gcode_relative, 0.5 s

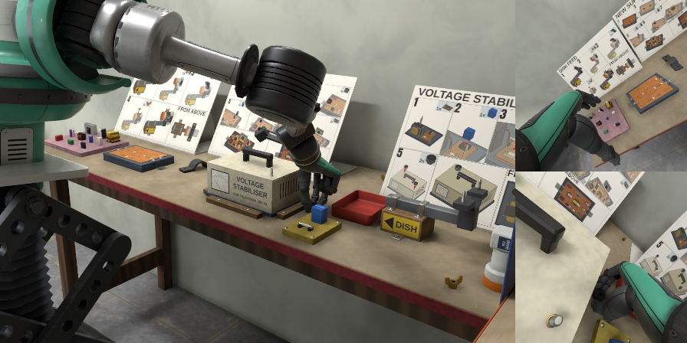R 535 -300 737, 0 0 -100, 100 1 0, 20, tips 16 29 124, 24 63 125, 6 64 125, -10 43 56, -22 42 51. L 389 452 981, 0 0 -100, -100 0 0, 96, tips 15 12 123, 21 -106 124, 4 -106 125, -13 -107 122, -28 -104 102. Base. Camera -419 -915 1192, 73 60 -32, 64 -77 1

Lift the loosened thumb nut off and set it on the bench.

T1 G91 G1 X0.0 Y0.0 Z0.0 A0.0 B0.0 C0.0 S33.7
T1 M100 (thumb) -0.1 -8.7 0.2
T1 M100 (index) -0.1 8.1 0.2
T1 M100 (middle) 0.0 8.1 0.1
T1 M100 (ring) 0.3 -1.3 2.2
T1 M100 (little) 0.1 -2.1 2.0
